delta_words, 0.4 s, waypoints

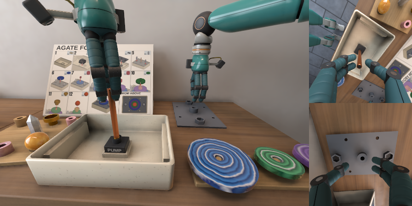R 160 134 446, 0 100 1, -6 1 -100, 54, tips 0 -36 145, 12 35 146, -12 35 146. L -91 58 223, 0 100 0, -42 -1 91, 21, tips 0 20 145, 12 -18 146, -12 -18 147. Base. Head -9 21. Camera 209, 0 35 94, 100 0 0

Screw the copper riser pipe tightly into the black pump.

R right 0t500500500i500500500m500500500 L right 1 near 2 ccw 23 close 10t500496500i500504500m500505500
